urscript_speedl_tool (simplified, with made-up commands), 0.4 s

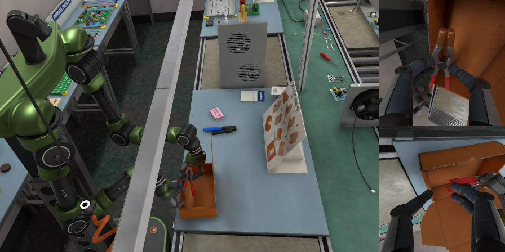R -170 1200 821, 47 85 23, -5 -23 97, 35, tips 0 -26 146, 12 25 147, -12 26 147. L -135 1223 936, -36 90 -25, 93 37 -1, 23, tips 0 21 145, 12 -18 146, -12 -22 146. Base. Camera 1342, -8 69 72, 99 11 0

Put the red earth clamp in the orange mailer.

right: speedl(in_tool([0.000, 0.000, 0.000, 0.00, 0.00, 0.00]), a=5)
right: rq_move(185)
right: set_thumb([0.000, 0.000, 0.000])
right: set_index([0.000, 0.000, 0.000])
right: set_middle([0.000, 0.000, 0.000])
left: speedl(in_tool([0.000, 0.000, 0.000, 0.00, 0.00, 0.00]), a=5)
left: rq_move(238)
left: set_thumb([0.000, 0.000, 0.000])
left: set_index([0.000, 0.000, 0.000])
left: set_middle([0.000, 0.000, 0.000])
set_base([0.000, 0.000, 0.000])
